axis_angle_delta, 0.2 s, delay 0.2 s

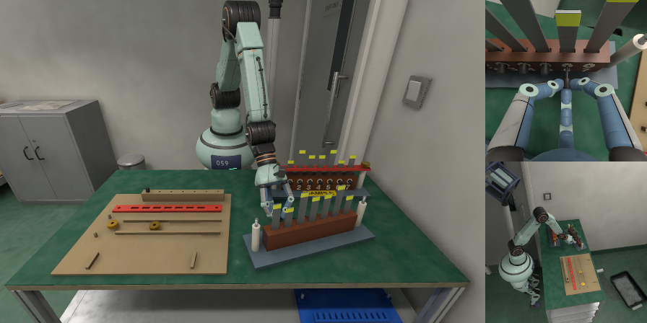R 547 176 55, 60 18 -78, -13 -94 -32, 6, tips 0 -12 146, 11 8 145, -6 4 143. Base. Camera 1039 66 493, -88 1 -47, 1 100 0

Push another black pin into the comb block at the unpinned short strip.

position: 1.2 0.3 0.0; rotation: 0.22 -0.97 -0.05 0.2; gripper: 0.0; thumb: 0.0 0.7 -0.3; index: -0.8 -1.1 -0.6; middle: 0.4 -0.2 -0.2
base: 0.0 0.0 0.0
